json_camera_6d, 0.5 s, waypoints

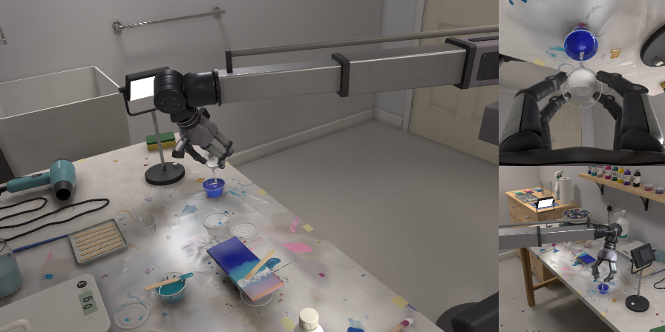R -89 -24 1046, 32 54 78, -85 -20 49, 42, tips 18 -29 147, 18 29 147, -18 26 146, -18 -26 146. Camera 572, -7 -88 -48
{"arm": {"position": [-0.089, -0.024, 1.046], "rotation": [-0.422, 0.817, -0.393, -0.847, -0.202, 0.491], "gripper": 0.042, "thumb": [0.018, -0.029, 0.147], "index": [0.018, 0.029, 0.147], "middle": [-0.018, 0.026, 0.146], "ring": [-0.018, -0.026, 0.146]}}

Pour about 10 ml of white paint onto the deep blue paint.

{"arm": {"position": [-0.090, -0.031, 1.042], "rotation": [-0.405, 0.846, -0.348, -0.847, -0.204, 0.490], "gripper": 0.027, "thumb": [0.018, -0.025, 0.146], "index": [0.018, 0.021, 0.145], "middle": [-0.018, 0.020, 0.145], "ring": [-0.018, -0.020, 0.145]}}
